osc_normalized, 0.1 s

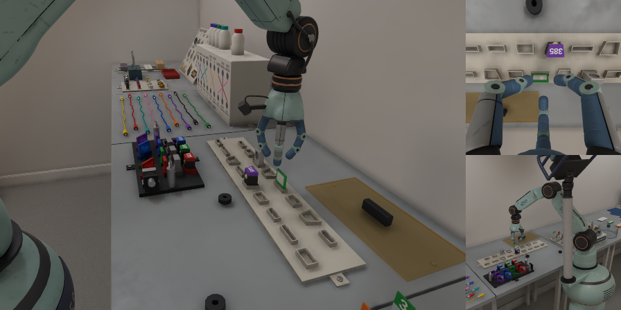R 508 153 94, -1 0 -100, 51 86 -1, 40, tips 0 -28 146, 25 14 147, -24 14 146. Base. Camera 185 -399 393, 32 84 -43, 94 -35 3

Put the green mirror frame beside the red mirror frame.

[0.007, -0.009, -0.019, 0.000, 0.000, 0.000, 0.44, 0.000, 0.000, 0.000, 0.000, 0.000, 0.000, 0.000, 0.000, 0.000, 0.000, 0.000, 0.000]
